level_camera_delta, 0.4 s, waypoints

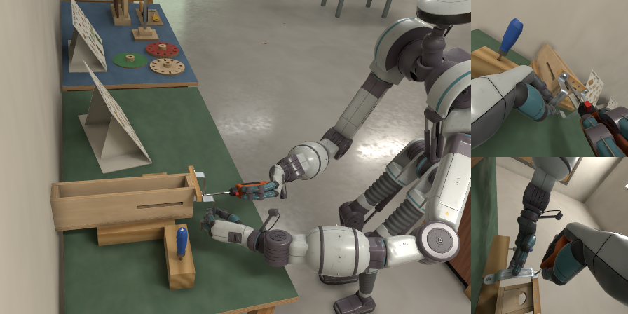R 144 921 1052, -95 7 -32, 25 -49 -84, 35, tips 22 32 153, 30 87 154, 5 88 154. L 58 991 1015, -34 29 89, 94 2 35, 1, tips 21 -47 153, 29 -69 155, 6 -68 155. Base. Camera 1888, 8 60 80, 99 -13 0

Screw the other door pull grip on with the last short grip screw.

R486500499500500500485t504537486i500474492m500487496 L499501500500500500499t502478492i500518492m501508496 B500500500
